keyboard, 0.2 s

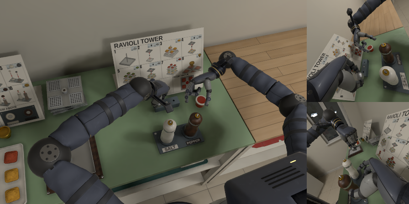R 241 855 531, -12 48 -87, -99 0 14, 44, tips 15 6 124, 16 87 125, 6 43 75, -9 40 66, -21 39 59. L 79 814 493, 0 100 0, -62 0 -79, 10, tips 15 -29 124, 15 -64 125, 7 -45 63, -10 -43 56, -22 -41 51. Base. Camera 1015, 6 85 52, 100 -7 0

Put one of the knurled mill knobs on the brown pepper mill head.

R> a3 f11 s24 k1 q1 j1 x1 L> d47 s6 e4 x10
